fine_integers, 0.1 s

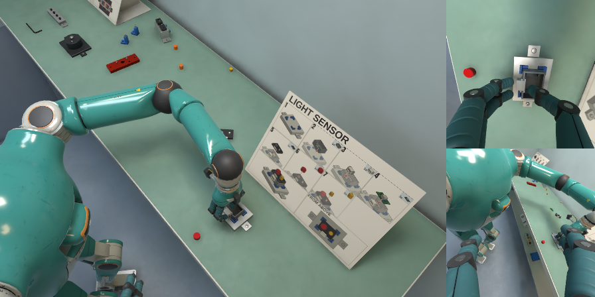R 300 -229 258, -15 85 -51, 85 37 37, 126, tips 0 -75 146, 12 74 147, -12 74 147. L 553 50 54, 1 0 -100, 78 62 1, 22, tips 0 20 146, 12 -19 147, -12 -19 147. Base. Camera 516 -367 956, 3 57 -82, 100 -5 0
29956,-22868,25792,-10571,-20483,-10501,12610,0,-7488,14559,1151,7362,14674,-1152,7363,14674,55325,5023,5373,13556,28203,16,2217,0,2018,14564,1152,-1902,14680,-1151,-1915,14679,0,0,0

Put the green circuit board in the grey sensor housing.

29948,-22870,25787,-10572,-20485,-10501,12610,0,-7487,14560,1151,7360,14675,-1152,7360,14675,55325,5023,6573,13561,28218,31,2193,0,2029,14561,1152,-1861,14683,-1151,-1844,14677,-12,1,0
